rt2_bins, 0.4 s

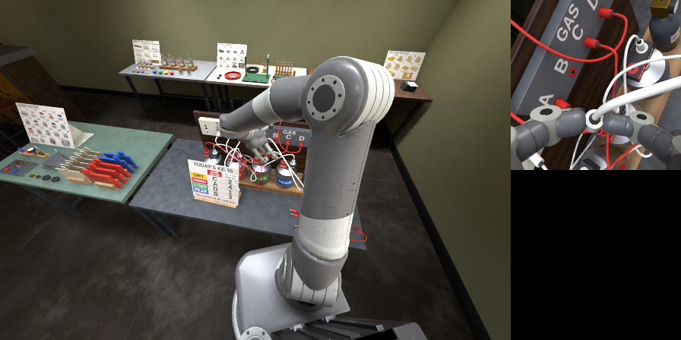R 633 -30 1173, 43 -56 -71, -88 -6 -48, 11, tips 0 -20 158, 30 95 176, 0 14 159, -30 94 176. Base. Camera 15 142 1728, 62 -12 -77, -19 -98 0

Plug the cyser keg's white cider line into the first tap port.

0 142 187 146 187 112 72 255 128 128 128 128 128 128 128 128 128 128 128 128 128 128 128
